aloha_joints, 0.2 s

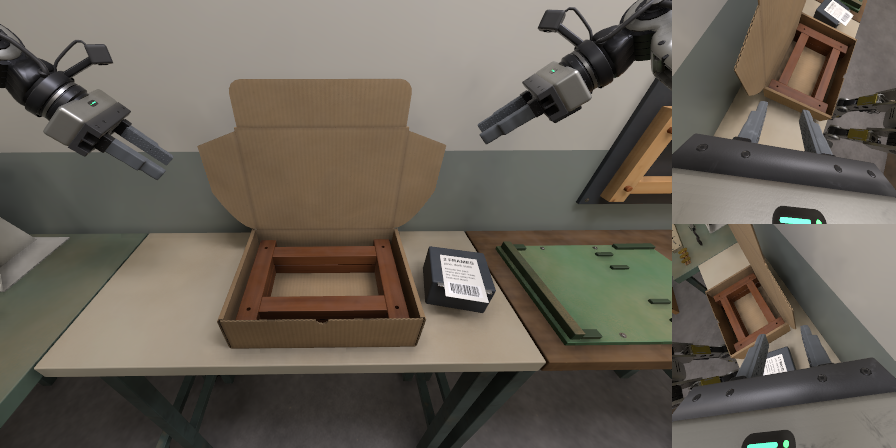R joints 93 43 -64 52 -67 90 -56, 595 -265 1198, 24 67 -71, 94 -34 0, 46. L joints 102 56 -89 66 -52 85 -64, 543 296 1158, 16 -62 -77, -97 -24 -1, 46. Torso joints 461. Base. Head 0 37. Camera 126 0 1348, 80 0 -60, 0 -100 0
[1.787, 0.969, -1.559, 1.146, -0.912, 1.476, -1.114, 0.42, 1.628, 0.755, -1.121, 0.912, -1.162, 1.567, -0.975, 0.42, 0.461, 0.000, 0.000, 0.000, 0.000, 0.650]

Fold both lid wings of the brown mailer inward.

[1.759, 0.811, -1.529, 0.848, -0.878, 1.523, -1.203, 0.42, 1.607, 0.693, -1.126, 0.839, -1.163, 1.571, -1.050, 0.42, 0.461, 0.000, 0.000, 0.000, -0.001, 0.650]
